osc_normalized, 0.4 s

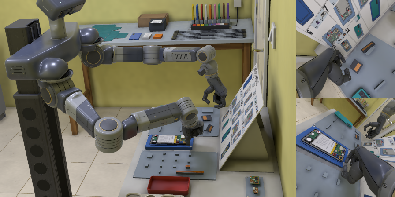R 538 -83 28, 0 2 -100, 7 100 2, 2, tips 17 34 106, 18 58 108, 7 43 69, -9 41 61, -21 40 55. L 613 196 59, -38 6 -92, -89 24 39, 11, tips 18 -28 107, 18 -65 108, 6 -44 74, -10 -40 66, -21 -39 60. Base. Camera 700 -1602 895, -19 90 -40, 98 17 -8

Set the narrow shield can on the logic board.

[-0.156, 0.260, -0.040, -0.001, 0.002, 0.084, 0.99, 0.000, 0.000, 0.000, 0.000, 0.000, 0.000, 0.000, 0.000, 0.000, 0.000, 0.000, 0.000, 0.000, 0.000, 0.000, 0.000, 0.002, 0.000, 0.000, 0.000, 0.000, 0.76, 0.000, 0.000, 0.000, 0.000, 0.000, 0.000, 0.000, 0.000, 0.000, 0.000, 0.000, 0.000, 0.000, 0.000, 0.000, 0.000, 0.000, 0.000]
